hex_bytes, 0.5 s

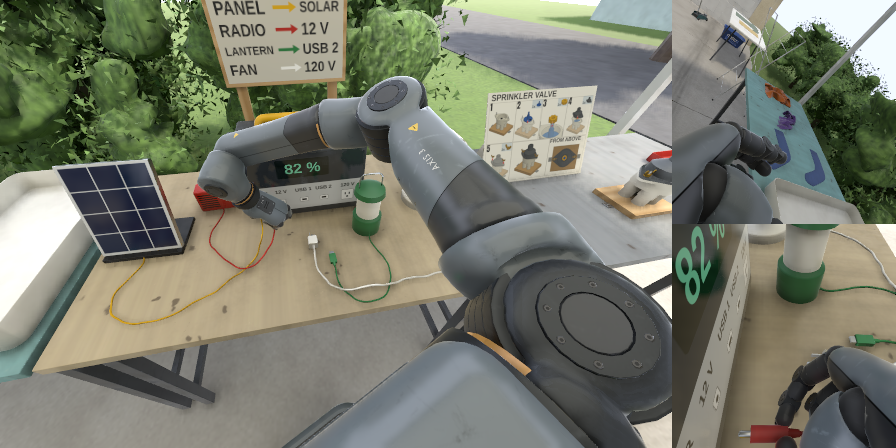R -176 478 485, -26 86 45, 92 35 -14, 0, tips 15 32 107, 25 54 109, 6 44 64, -13 41 57. L -555 120 -169, -16 25 95, 97 -15 20, 96, tips 17 13 122, 29 -106 123, 6 -107 125, -18 -107 121. Base. Head -32 46. Camera 539, 0 72 69, 100 0 0

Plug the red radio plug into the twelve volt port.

87D92088A8697F393FFFF8007F480080080D80D8008008007FE81D7F1800800800800800800000800800800800800800800800800800800800800800800800800
